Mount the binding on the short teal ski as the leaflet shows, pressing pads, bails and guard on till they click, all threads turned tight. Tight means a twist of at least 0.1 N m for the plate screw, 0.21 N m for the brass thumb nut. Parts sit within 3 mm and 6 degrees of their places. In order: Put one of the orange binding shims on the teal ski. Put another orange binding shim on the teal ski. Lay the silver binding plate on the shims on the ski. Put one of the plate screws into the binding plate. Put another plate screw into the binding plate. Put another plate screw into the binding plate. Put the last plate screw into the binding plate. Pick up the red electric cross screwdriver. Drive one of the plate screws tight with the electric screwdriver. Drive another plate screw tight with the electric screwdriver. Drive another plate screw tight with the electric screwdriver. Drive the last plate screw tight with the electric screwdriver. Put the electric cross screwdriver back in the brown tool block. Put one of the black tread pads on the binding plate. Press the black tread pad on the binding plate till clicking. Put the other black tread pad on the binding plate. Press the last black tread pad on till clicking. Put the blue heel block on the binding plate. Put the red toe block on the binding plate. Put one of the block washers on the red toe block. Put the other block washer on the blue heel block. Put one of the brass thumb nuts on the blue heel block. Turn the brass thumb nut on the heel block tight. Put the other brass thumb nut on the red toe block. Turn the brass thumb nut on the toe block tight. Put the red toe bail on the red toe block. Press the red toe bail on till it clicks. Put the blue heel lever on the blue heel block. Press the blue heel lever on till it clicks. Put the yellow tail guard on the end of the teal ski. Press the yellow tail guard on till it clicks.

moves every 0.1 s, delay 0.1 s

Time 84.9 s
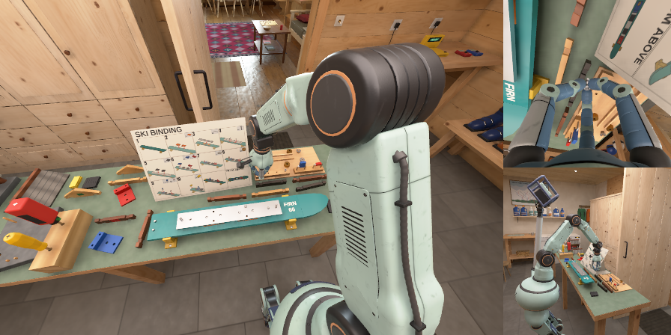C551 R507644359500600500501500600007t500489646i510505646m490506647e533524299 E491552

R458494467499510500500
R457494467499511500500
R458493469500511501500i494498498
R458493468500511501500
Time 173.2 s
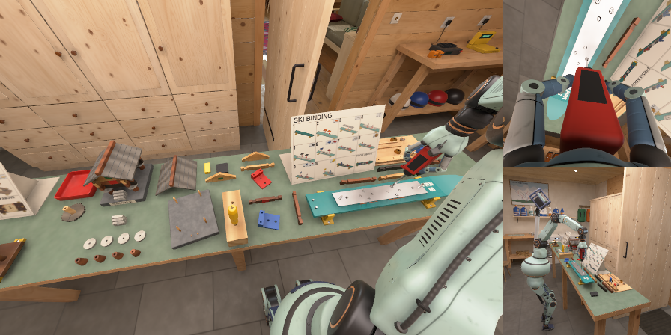C551 R644614349499600500490500599033t500473645i512522643m481508644e587524290 E491552

R500506500
hold
R499505500499501500500
hold
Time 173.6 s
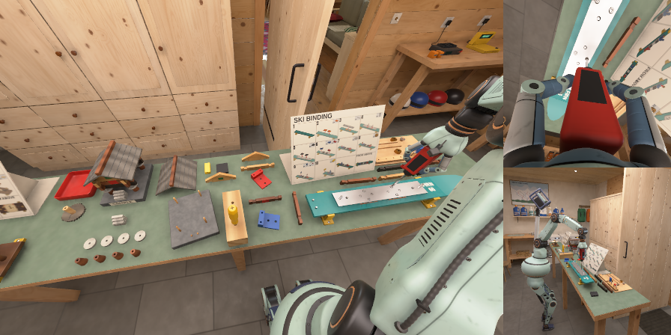C551 R644614349499600500491500600033t500473645i512522643m481508644e587524290 E491552

R500506500
hold
R500506500500501500500
Rm543484464
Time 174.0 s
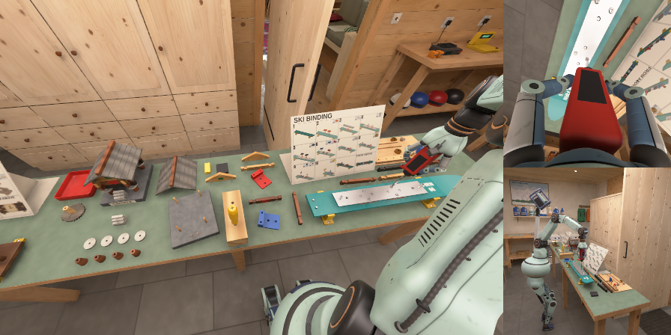C551 R644614349500600499491501600033t500473645i512522643m481508644e587524290 E491552

hold
hold
R500505500500501501500
hold
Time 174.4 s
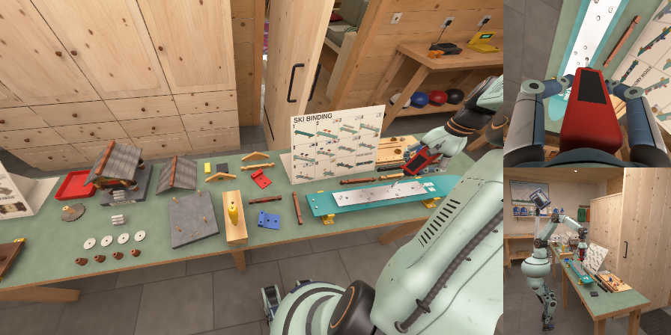C551 R644614349500600500492500600033t500473645i512522643m481508644e587524290 E491552

R500506500
hold
R500505500500501500500
R500505500
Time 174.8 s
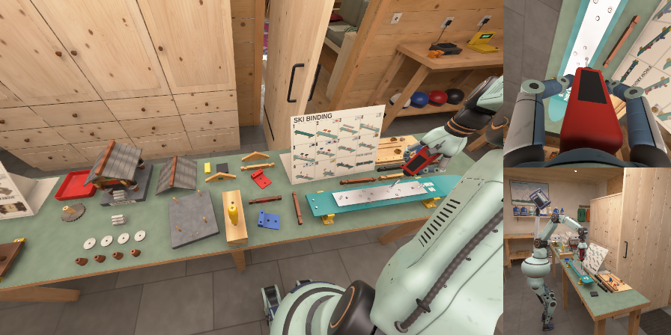C551 R644615349499600500493500600033t500473645i512522643m481508644e587524290 E491552

R500505500
hold
R499506500500501500500i466461454m543484465
R500499501500500500500
